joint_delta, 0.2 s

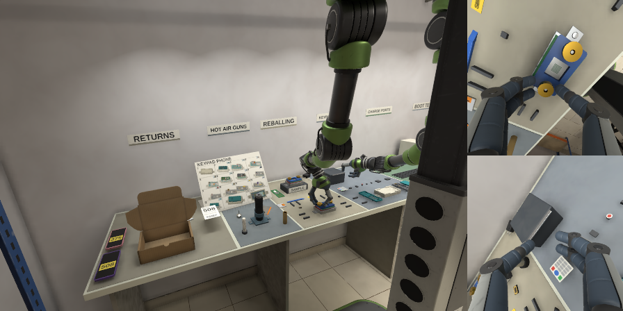R joints 22 -9 71 106 -43 24, 532 -299 893, 75 -13 -65, -55 -67 -50, 32, tips 0 -25 145, 12 24 146, -12 24 146. L joints -23 7 64 29 -98 46, 383 34 833, 0 1 -100, -90 -43 -1, 31, tips 0 25 145, 12 -23 146, -12 -23 147. Torso joints 830. Base. Camera -428 755 1411, 91 -30 -28, -32 -94 -7

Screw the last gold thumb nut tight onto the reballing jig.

R500500500500500500499t500501500i500500500m500500500 L528435579606662760499t500500500i500500500m500500500 B500500500
